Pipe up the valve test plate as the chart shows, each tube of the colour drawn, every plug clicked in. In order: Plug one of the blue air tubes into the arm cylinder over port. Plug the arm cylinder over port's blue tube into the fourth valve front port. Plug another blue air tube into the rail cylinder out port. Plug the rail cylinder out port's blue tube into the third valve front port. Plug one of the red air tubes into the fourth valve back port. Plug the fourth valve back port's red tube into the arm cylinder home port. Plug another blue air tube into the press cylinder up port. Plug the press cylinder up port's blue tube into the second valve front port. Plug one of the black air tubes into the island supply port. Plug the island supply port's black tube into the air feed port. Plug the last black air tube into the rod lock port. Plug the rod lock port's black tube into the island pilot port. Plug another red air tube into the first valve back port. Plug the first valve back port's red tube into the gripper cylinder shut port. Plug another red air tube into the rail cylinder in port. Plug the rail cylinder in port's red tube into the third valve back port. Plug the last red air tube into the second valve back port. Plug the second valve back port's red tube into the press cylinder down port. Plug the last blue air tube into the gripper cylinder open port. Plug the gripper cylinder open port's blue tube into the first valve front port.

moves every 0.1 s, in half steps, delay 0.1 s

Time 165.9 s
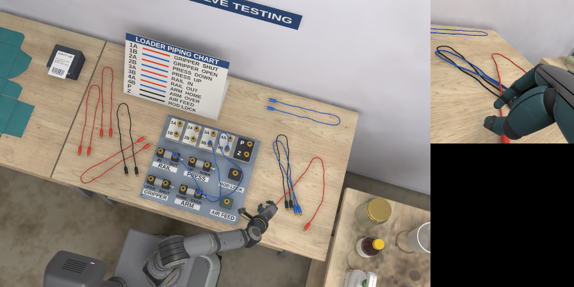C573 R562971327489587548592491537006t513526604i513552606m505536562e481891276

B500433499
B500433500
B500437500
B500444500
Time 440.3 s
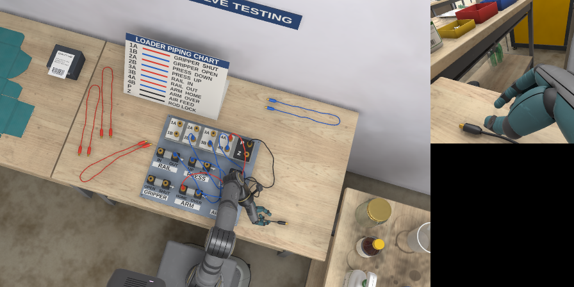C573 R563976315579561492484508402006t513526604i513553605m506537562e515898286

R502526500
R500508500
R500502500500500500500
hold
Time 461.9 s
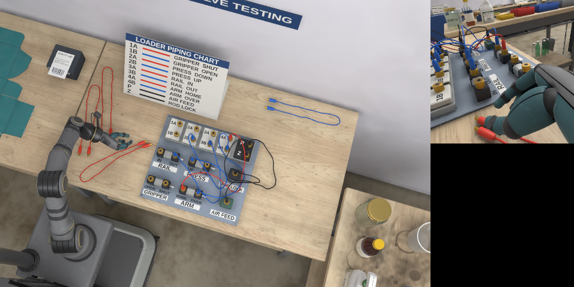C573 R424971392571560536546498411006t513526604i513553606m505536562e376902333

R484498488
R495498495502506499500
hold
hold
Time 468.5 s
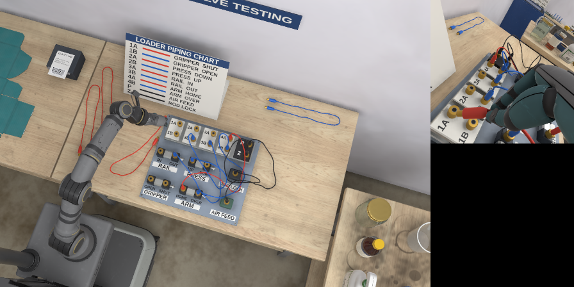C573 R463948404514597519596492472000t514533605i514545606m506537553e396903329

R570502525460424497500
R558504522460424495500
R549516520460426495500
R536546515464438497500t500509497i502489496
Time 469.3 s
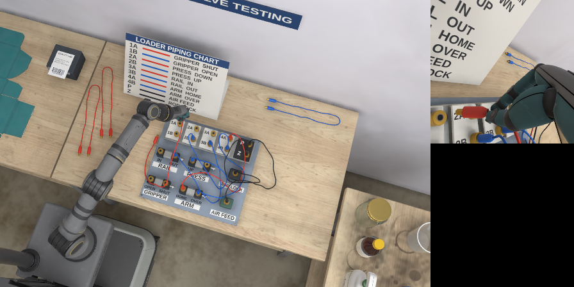C573 R479956409512598487590495544000t514532605i514545606m505537554e411916335

R500526500
hold
Rm500500501
hold
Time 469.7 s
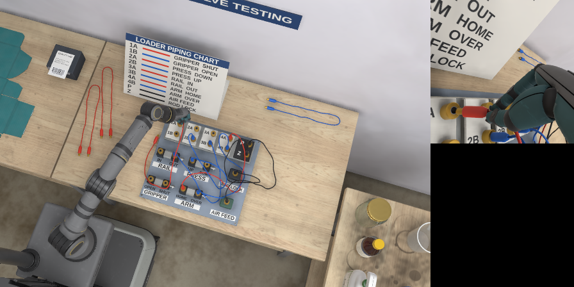C573 R480965409510598481588500547000t514532605i514545606m505537556e412919336

hold
hold
hold
hold
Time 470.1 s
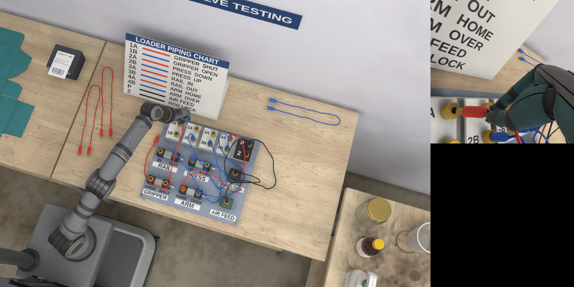C573 R480965409510598481588500547000t514532605i514545606m505537557e412919336

R500498500
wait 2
R500502500
R501504502
R501508502
R501508502
R500510500
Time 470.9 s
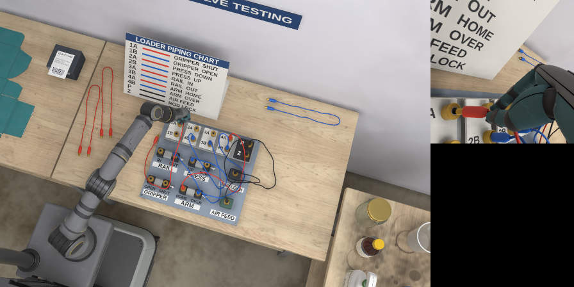C573 R480965409510598481588500547000t514532605i514545606m505537557e412920337

R500510500
R500508500
R500506502
hold
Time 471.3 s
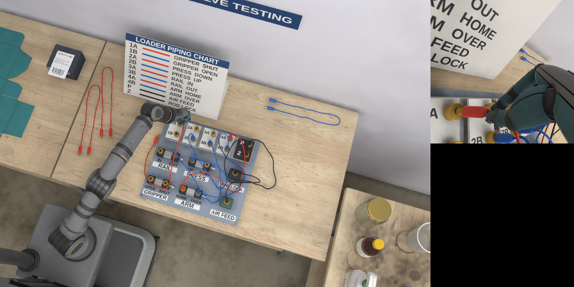C573 R480967409510598481588500547000t514532605i514545606m505537557e412920337

R498504501
Rt500508498
Rt500509497i502490496m500500499
Rt500510497i502489496
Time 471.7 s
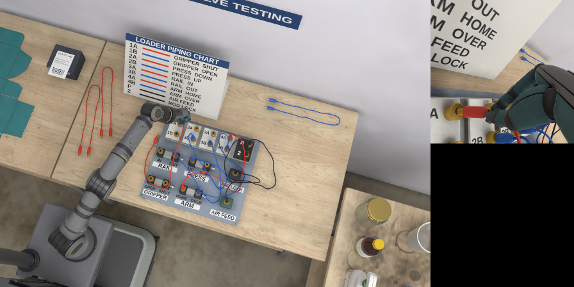C573 R480967409510598481588500547000t514532605i514545606m505537557e412920337

Rt500511496i502488495m500500498
R497502503m500500498
R493502504t500510497m500500498
R487500509i502489496
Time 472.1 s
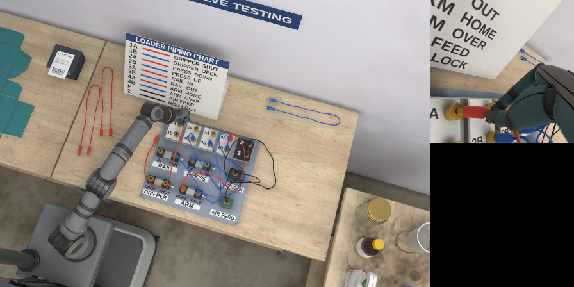C573 R480967409510598481588500547000t514532605i514544606m505537555e412920337

R483500512t500509497i502489496
R482500514
R482502514m500500501
R487504511505500503500i502489496e489494502
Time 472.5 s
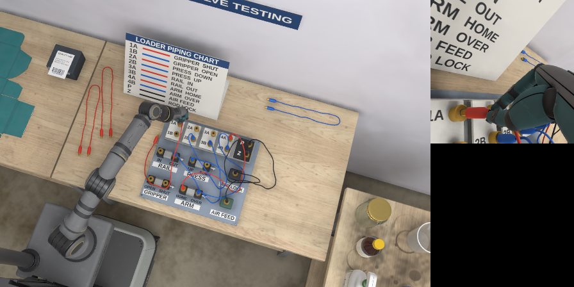C573 R478967411510598481588500547000t513533605i514545606m506537554e411920337

R493506504518500510500t500508498
R498506500523500514500
Ri502490497
Rm500500501
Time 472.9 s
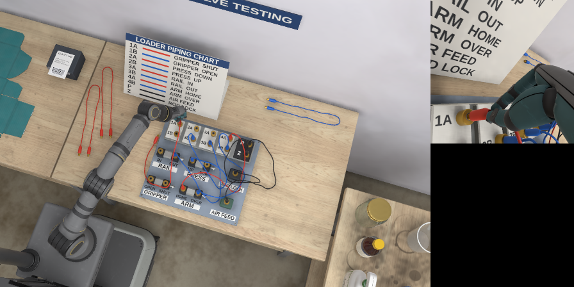C573 R476967412507599488588500547000t513533605i514546606m505537555e411917336

hold
hold
hold
R500514502
R500520502
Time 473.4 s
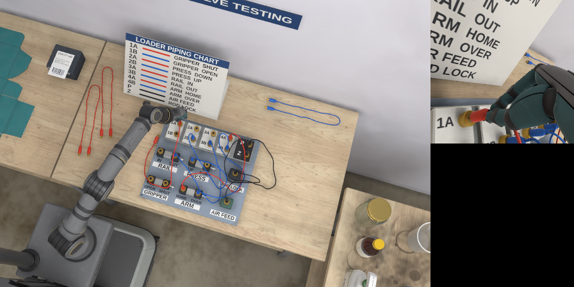C573 R476966412504600492588500547000t514533605i514545606m505537555e411916334

R498526501
R498530500
R500532500
R500534500
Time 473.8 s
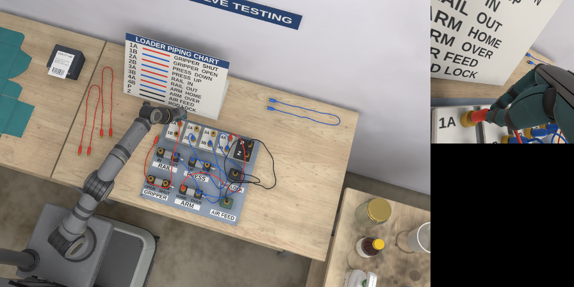C573 R476968412504600493588500547000t514533605i514545606m505537556e411916334

R502534500
hold
hold
hold
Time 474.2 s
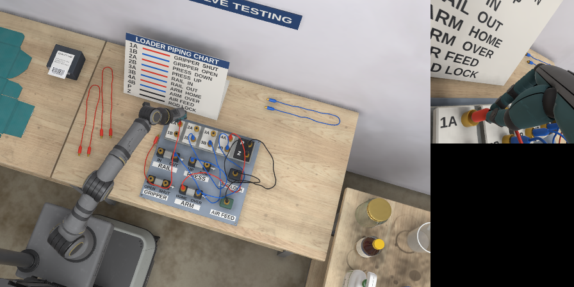C573 R476968412505600493588499547000t514533605i514545606m505537556e411916334

R501534502
R503534503
R504538501
hold
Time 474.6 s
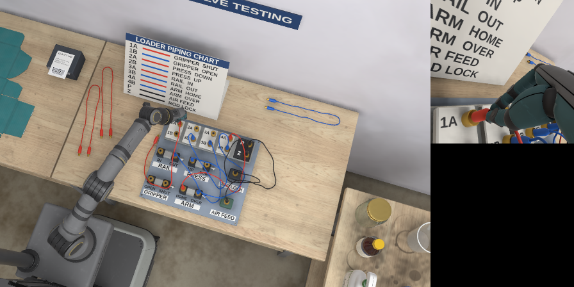C573 R476969412505600493588499547000t514533605i514545606m505537556e411917335

R502532500
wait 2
R502524500t500506498i501492497m500500501
R502518500t499501499i499498499m500499503
R502510500t499495499i499505499m500499506
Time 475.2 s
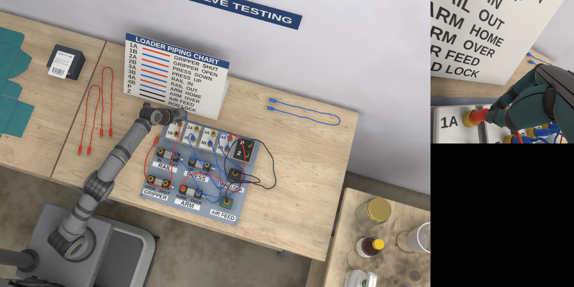C573 R476969412505600493588499547000t514532605i514544606m505537556e411917335

R500500502t499501500i499502500m500500506
R493484511500500500500t500495500i499507499m500500504
R484458523t500490499i499513498
R477430527501496496500t500483499i499517499
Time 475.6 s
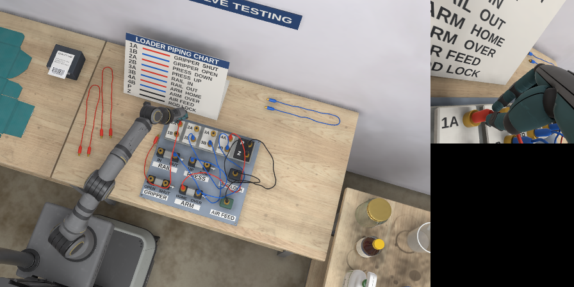C573 R476968413504600492588500547001t512529605i513549605m505537562e411917335

R469416519495490495500t500482499i500518500
R454426495484474490500t500483500i500516501
R438452469473460483500t500490500
R424478449467448476500
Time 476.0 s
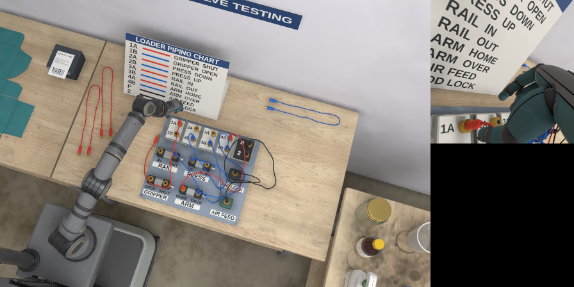C573 R470957415508599489584499554031t512509604i513570605m505536562e409916336

R416496439466444471500
R413516436469442468500
R416536437469442466500
R431566446473444467500
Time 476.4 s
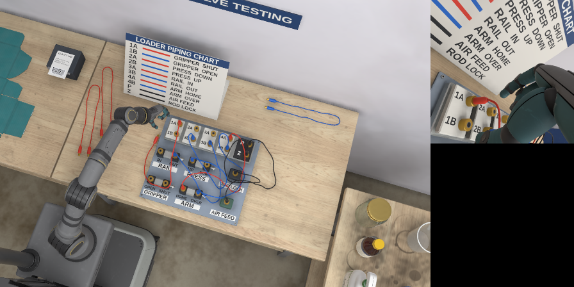C573 R458956406530593477564498577036t512506604i513573605m505536562e400901325

R450592461477450468500
R470612478483464477500
R486616488491478487500
R495602497495490495500
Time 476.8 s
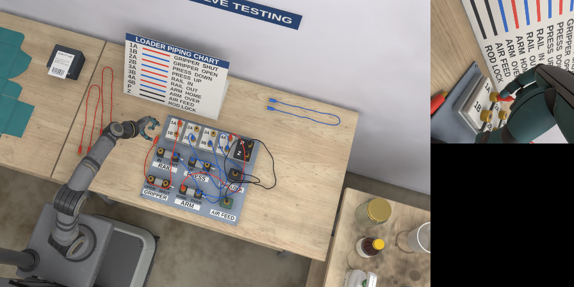C573 R451967400550583477543499590036t512506604i513573605m505536562e393896318

R499580498
R500550500
hold
hold
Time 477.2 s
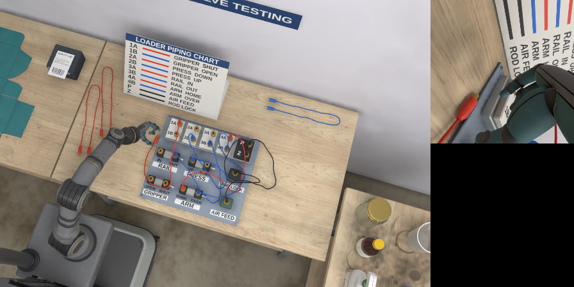C573 R450982399553582478539500592036t512506604i513573605m505536562e395898323

hold
hold
R500510500
R498522500
R498538501
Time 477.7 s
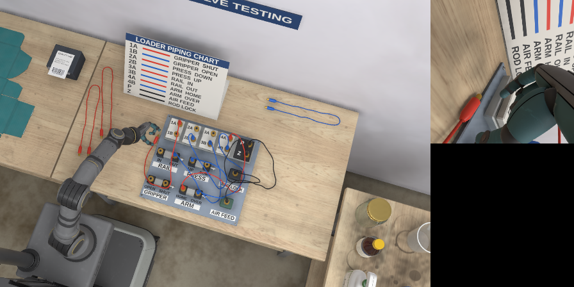C573 R450982399553582478539500592036t512506604i513573605m505536562e395899323

R499544504
R501540504
R501530502
hold
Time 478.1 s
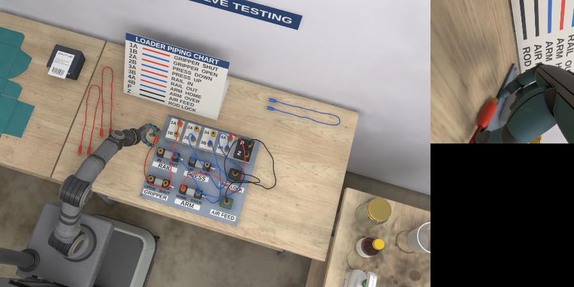C573 R450989400553582477539500592036t512506604i513573605m505536562e396901326

hold
hold
Rt501504500i500497500
Rt501506500i500495500
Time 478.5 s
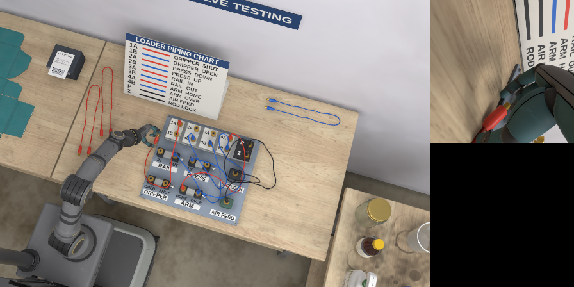C573 R450991400553582478539500592036t511506604i513573605m505536562e396902327

hold
Rt501505500i500495500
Rt501505500i500495500
Ri500495500
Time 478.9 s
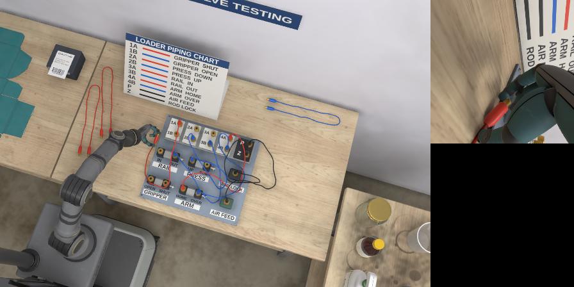C573 R450991400553582477539500592029t511510604i513567605m505536562e396902327

Rt501504500i500495500
Rt501505500i500495500
Ri500495500
Rt501505500i500495500
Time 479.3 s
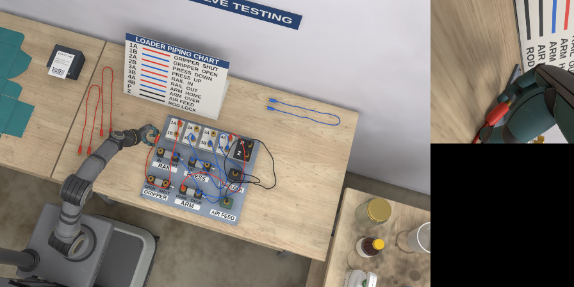C573 R450991400553582478539500592025t511512604i512563605m505536562e396902327

Ri500499500
Rt502505500
hold
Rt502505500
Rt501506500
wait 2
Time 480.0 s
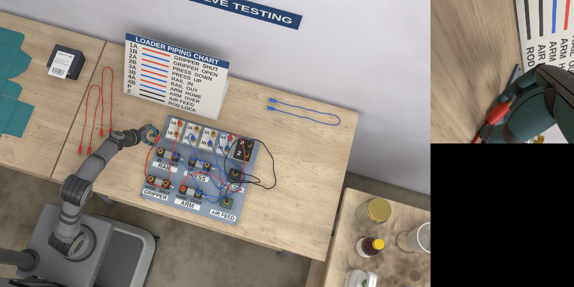C573 R450991400553582477539500592022t511515605i512562606m505536562e396902327

Rt502505499i501494499
Rt502509498i501490498m500500497
Ri501490498
hold
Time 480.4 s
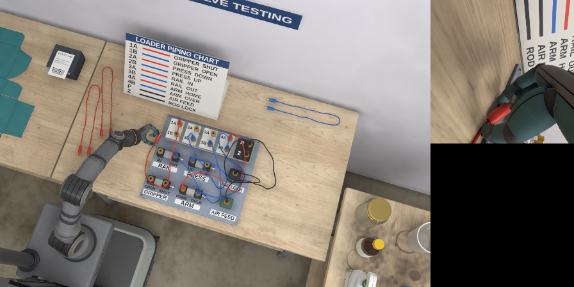C573 R450991400553582478539500592016t511518604i513557605m506536561e396902327

Rt502505500i501496500m500500497
Ri500497500
Rt501504500i500497500m500500497
Rt501505499i500496499m500500497
